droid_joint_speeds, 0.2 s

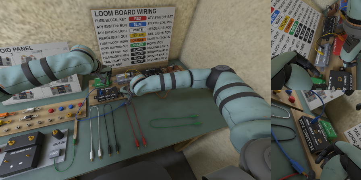R joints 72 51 -80 108 61 -62 73, 500 -84 42, 2 -3 -100, 86 51 0, 10, tips 15 24 91, 14 56 91, 6 37 63. L joints 86 39 -69 97 82 -77 60, 533 -4 172, 7 8 -99, -77 64 -1, 13, tips 13 -22 105, 12 -57 105, 6 -37 62. Torso joints 278. Base. Head -16 43. Camera 120 -23 545, 64 -20 -74, -27 -96 2

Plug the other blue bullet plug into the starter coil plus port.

[0.01, 0.00, 0.00, -0.02, 0.01, 0.01, -0.02, 0.87, 0.000, 0.000, 0.000, 0.000, 0.000, 0.000, 0.000, 0.000, 0.000, 0.00, 0.00, 0.00, 0.00, 0.00, 0.00, 0.00, 0.85, 0.000, 0.000, 0.000, 0.000, 0.000, 0.000, 0.000, 0.000, 0.000, 0.000, 0.000, 0.000, 0.00, 0.00, 0.00]
